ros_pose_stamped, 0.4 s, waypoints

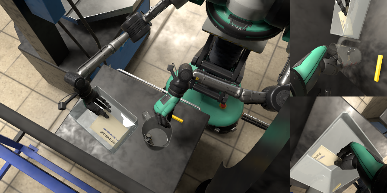R 624 -327 817, 7 86 -51, -5 -51 -86, 0, tips 15 40 125, 21 54 125, 4 54 125, -12 46 120, -27 51 109. L 540 -82 881, 29 41 -86, -79 62 3, 0, tips 18 -40 123, 21 -58 125, 2 -52 125, -12 -50 121, -28 -53 109. Camera 830 8 1826, -33 -21 -92, -48 88 -3
right_pose: {position: {x: 0.6244, y: -0.3270, z: 0.8167}, orientation: {x: -0.869, y: 0.039, z: -0.019, w: 0.493}}
right_gripper: {position: 0.0000}
right_thumb: {thumb_x: 0.0153, thumb_y: 0.0398, thumb_z: 0.1251}
right_index: {index_x: 0.0206, index_y: 0.0544, index_z: 0.1254}
right_middle: {middle_x: 0.0037, middle_y: 0.0544, middle_z: 0.1251}
right_ring: {ring_x: -0.0119, ring_y: 0.0458, ring_z: 0.1198}
right_little: {little_x: -0.0272, little_y: 0.0509, little_z: 0.1094}
left_pose: {position: {x: 0.5398, y: -0.0817, z: 0.8808}, orientation: {x: -0.419, y: 0.870, z: 0.127, w: 0.227}}
left_gripper: {position: 0.0000}
left_thumb: {thumb_x: 0.0184, thumb_y: -0.0401, thumb_z: 0.1231}
left_index: {index_x: 0.0210, index_y: -0.0579, index_z: 0.1246}
left_middle: {middle_x: 0.0024, middle_y: -0.0521, middle_z: 0.1247}
left_ring: {ring_x: -0.0120, ring_y: -0.0501, ring_z: 0.1208}
left_little: {little_x: -0.0280, little_y: -0.0529, little_z: 0.1092}

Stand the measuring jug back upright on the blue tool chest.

right_pose: {position: {x: 0.6249, y: -0.3267, z: 0.8167}, orientation: {x: -0.869, y: 0.039, z: -0.019, w: 0.493}}
right_gripper: {position: 0.0222}
right_thumb: {thumb_x: 0.0153, thumb_y: 0.0283, thumb_z: 0.1247}
right_index: {index_x: 0.0206, index_y: 0.0651, index_z: 0.1256}
right_middle: {middle_x: 0.0037, middle_y: 0.0658, middle_z: 0.1256}
right_ring: {ring_x: -0.0119, ring_y: 0.0634, ring_z: 0.1207}
right_little: {little_x: -0.0272, little_y: 0.0666, little_z: 0.1094}
left_pose: {position: {x: 0.5402, y: -0.0818, z: 0.8805}, orientation: {x: -0.418, y: 0.871, z: 0.128, w: 0.226}}
left_gripper: {position: 0.0341}
left_thumb: {thumb_x: 0.0152, thumb_y: -0.0228, thumb_z: 0.1239}
left_index: {index_x: 0.0210, index_y: -0.0765, index_z: 0.1254}
left_middle: {middle_x: 0.0029, middle_y: -0.0707, middle_z: 0.1253}
left_ring: {ring_x: -0.0120, ring_y: -0.0679, ring_z: 0.1212}
left_little: {little_x: -0.0280, little_y: -0.0715, little_z: 0.1093}
